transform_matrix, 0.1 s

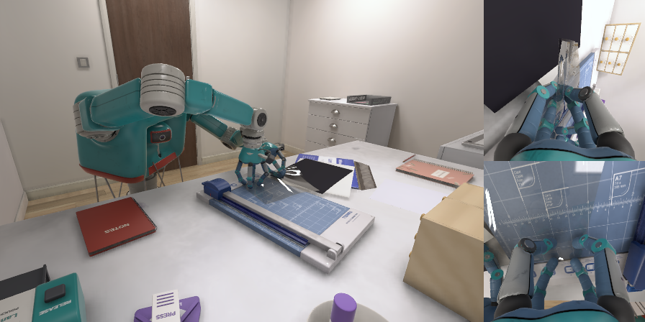R 521 -142 33, 0 1 -100, -100 -6 0, 33, tips 0 -24 123, 24 0 123, 0 22 122, -23 0 123. L 613 -57 45, 64 -55 -53, 75 30 60, 1, tips 0 4 123, 8 0 124, 0 -10 126, -5 0 124. Camera 656 -879 376, -21 92 -34, 97 23 1
right matrix: 0.064 -0.998 0.002 0.521 -0.998 -0.064 0.006 -0.142 -0.006 -0.002 -1.000 0.033; gripper: 0.033; thumb: 0.000 -0.024 0.123; index: 0.024 0.000 0.123; middle: 0.000 0.022 0.122; ring: -0.023 0.000 0.123
left matrix: 0.168 0.746 0.645 0.613 0.782 0.297 -0.547 -0.057 -0.600 0.596 -0.534 0.045; gripper: 0.001; thumb: 0.000 0.004 0.123; index: 0.008 0.000 0.124; middle: 0.000 -0.010 0.126; ring: -0.005 0.000 0.124

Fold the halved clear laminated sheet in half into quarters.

right matrix: 0.064 -0.998 0.002 0.523 -0.998 -0.064 0.003 -0.145 -0.003 -0.002 -1.000 0.056; gripper: 0.034; thumb: 0.000 -0.023 0.123; middle: 0.000 0.024 0.124; ring: -0.024 0.000 0.123
left matrix: 0.169 0.748 0.642 0.613 0.782 0.295 -0.550 -0.057 -0.601 0.594 -0.535 0.046; gripper: 0.000; thumb: 0.000 -0.029 0.091; index: -0.036 0.000 0.072; middle: 0.000 0.038 0.067; ring: 0.037 0.000 0.069
